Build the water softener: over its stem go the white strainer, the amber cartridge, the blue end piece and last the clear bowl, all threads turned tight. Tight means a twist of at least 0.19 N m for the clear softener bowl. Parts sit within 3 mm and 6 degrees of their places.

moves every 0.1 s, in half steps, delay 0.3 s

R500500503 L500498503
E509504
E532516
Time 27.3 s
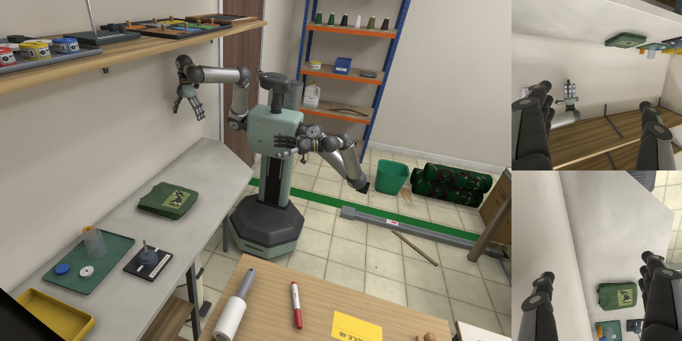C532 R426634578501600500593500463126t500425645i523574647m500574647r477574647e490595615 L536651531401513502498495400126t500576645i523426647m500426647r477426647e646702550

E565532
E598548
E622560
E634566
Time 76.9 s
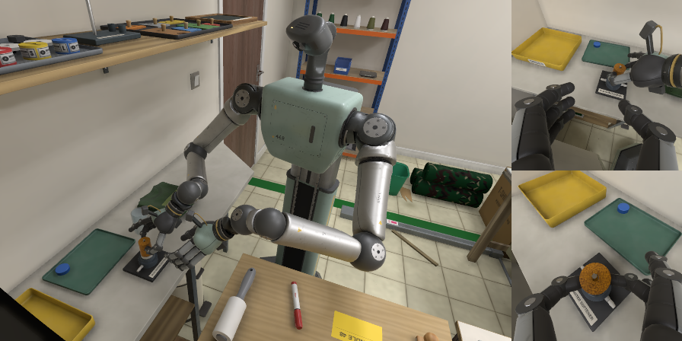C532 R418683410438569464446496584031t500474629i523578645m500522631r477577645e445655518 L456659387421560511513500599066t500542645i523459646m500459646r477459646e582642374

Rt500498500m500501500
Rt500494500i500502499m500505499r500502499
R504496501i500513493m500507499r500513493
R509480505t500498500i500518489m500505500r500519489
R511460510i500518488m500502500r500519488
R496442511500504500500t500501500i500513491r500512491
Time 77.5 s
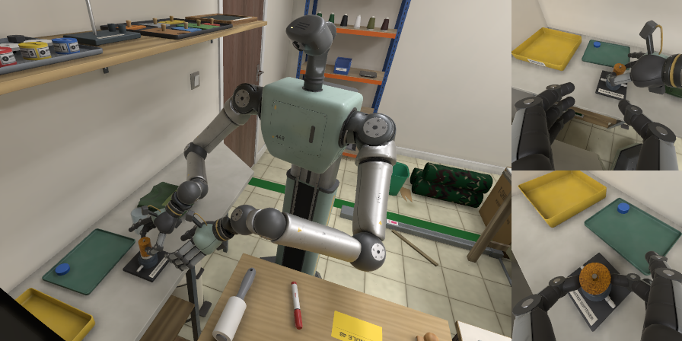C532 R419683410438569464446496584041t500469629i523581644m500527630r477581644e445655518 L456659387421560511513500599066t500542645i523459646m500459646r477459646e582642374

R472436508503508499500t500501500i500508494r500507494
R440460497503512499500i500505496r500504496
R417492489505516497500r500503497
R406514484505518497500
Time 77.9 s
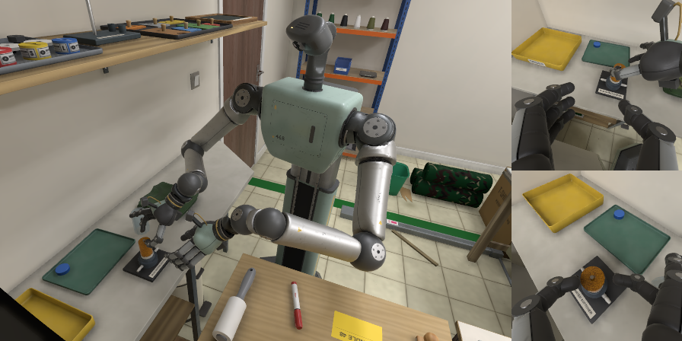C532 R417672412437570466449496586043t500469629i523600631m500529630r477599632e443653516 L456659387421560511513500599066t500542645i523459646m500459646r477459646e582642374

R407522482503518499500
R409526482504518499500
R410526481504520499500r500501500
R410526481504520499500
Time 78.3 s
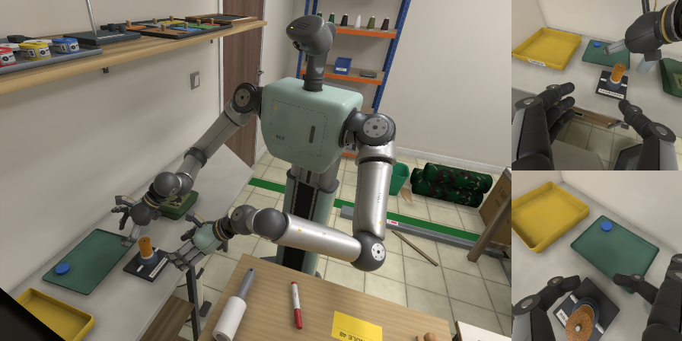C532 R397674409435572476460494591043t500469629i523602629m500529630r477602629e448657506 L455659386421560511513500599066t500542645i523459646m500459646r477459646e582642374

R410528479504520499500
R410528479503518499500
R410526481503516499500
R413524482502514501500
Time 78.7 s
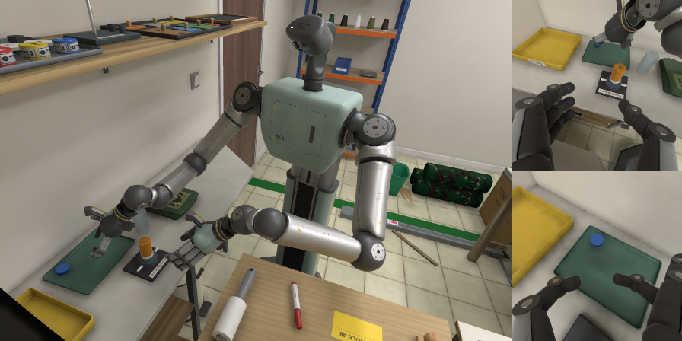C532 R374682404434574490476491597043t500469629i523603629m500529630r477603629e448655491 L455659387421560510513500599066t500542645i523459646m500459646r477459646e582642374

R422520482502512501500e486448428
R442516489502508501500e487452443
R460508495
R480502498499502502500
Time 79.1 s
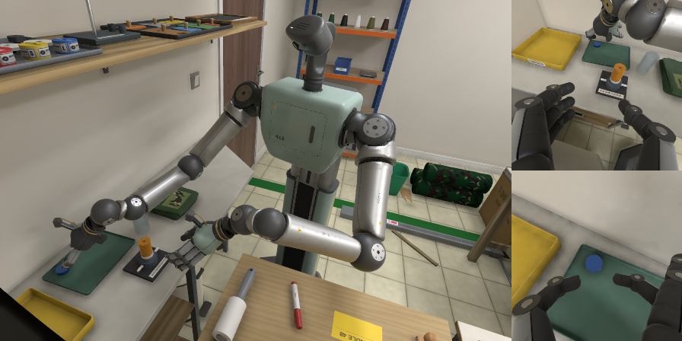C532 R357687400435576498484489598043t500469629i523603629m500529630r477603629e447646475 L456659387421560511513500599066t500542645i523459646m500459646r477459646e582642374

hold
hold
hold
hold
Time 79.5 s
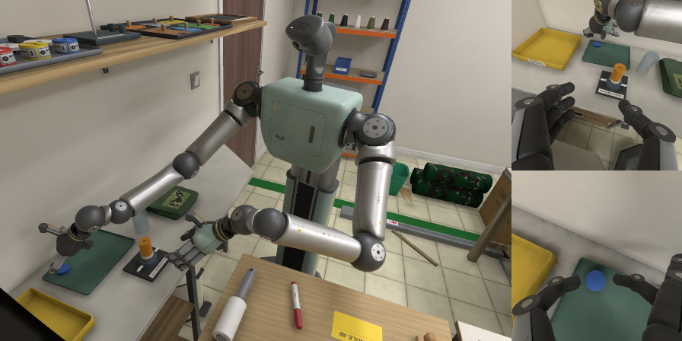C532 R352689399434575500487489598043t500469629i523603629m500529630r477603629e446642470 L456659387421560511513500599066t500542645i523459646m500459646r477459646e582642374

hold
hold
R503494503
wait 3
R501514503
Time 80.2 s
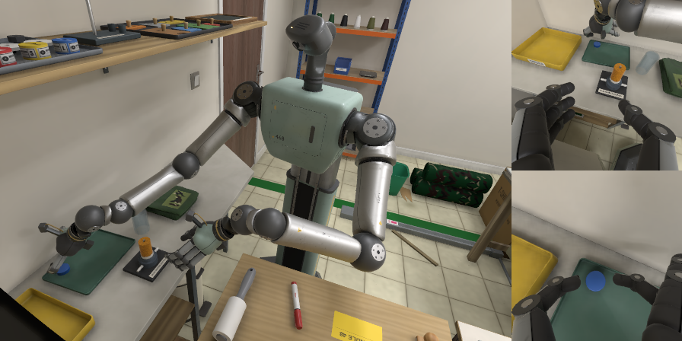C532 R352689399434575500487489598043t500469629i523603629m500529630r477603629e446642470 L456659387421560511513500599066t500542645i523459646m500459646r477459646e582642374

R501534503500502500500
R503546503501504498500
R503546503
R503538503
R503524503
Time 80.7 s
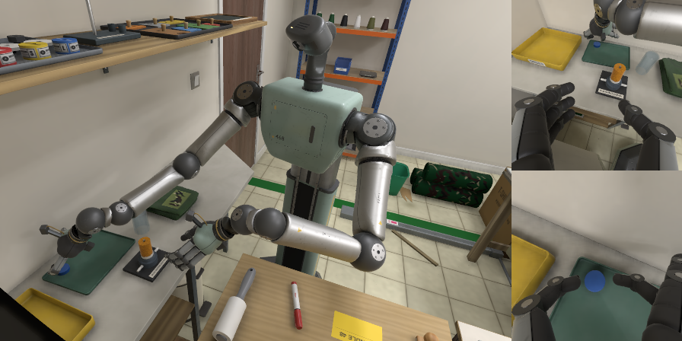C532 R351694399434575500488489599043t500469629i523603629m500529630r477603629e447641468 L456659387421560511513500599066t500542645i523459646m500459646r477459646e582642374

R504510501498500499500
hold
hold
R503500503
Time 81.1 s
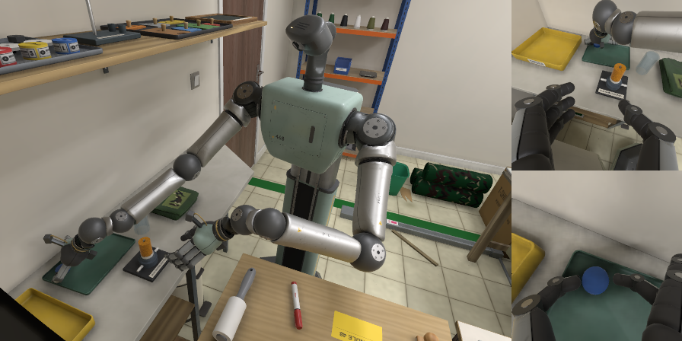C532 R351702400435576501489489599042t500469629i523603629m500529630r477603629e448640465 L456659387421560511513500599066t500542645i523459646m500459646r477459646e582642374

Rt500503500m500499500
Rt500506500m500495500
hold
Rm500495500
Rt500503500m500496500
